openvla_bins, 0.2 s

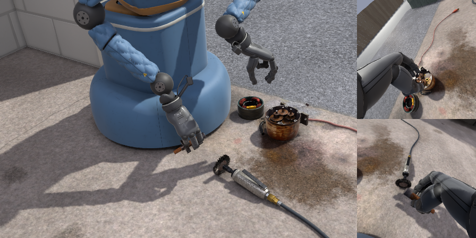R 52 68 1424, 22 60 77, 44 64 -63, 13, tips 16 31 123, 25 61 124, 6 60 124, -14 43 57. L 273 -130 1429, 10 83 55, -98 18 -9, 30, tips 17 -24 124, 26 -70 124, 6 -70 124, -13 -40 67. Camera 971, -10 -83 -55

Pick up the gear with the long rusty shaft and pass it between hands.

135 124 127 130 134 123 0 128 128 128 128 128 128 128 128 128 128 128 128 128 128 120 126 128 137 80 128 128 128 128 128 128 128 128 128 128 128 128
